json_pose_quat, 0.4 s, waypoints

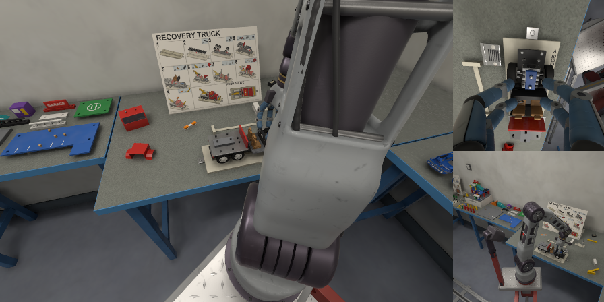R 520 -284 884, 7 15 -99, -90 43 0, 45, tips 18 -30 147, 18 31 147, -18 27 146, -18 -28 146. Base. Camera 299 134 1271, 48 -48 -73, -71 -70 0
{"arm": {"position": [0.520, -0.284, 0.884], "rotation": [0.072, -0.532, 0.843, 0.046], "gripper": 0.045, "thumb": [0.018, -0.030, 0.147], "index": [0.018, 0.031, 0.147], "middle": [-0.018, 0.027, 0.146], "ring": [-0.018, -0.028, 0.146]}, "base": [0.000, 0.000, 0.000]}

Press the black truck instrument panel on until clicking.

{"arm": {"position": [0.520, -0.283, 0.872], "rotation": [0.072, -0.532, 0.842, 0.047], "gripper": 0.046, "thumb": [0.018, -0.031, 0.147], "index": [0.018, 0.032, 0.147], "middle": [-0.018, 0.033, 0.147], "ring": [-0.018, -0.034, 0.147]}}
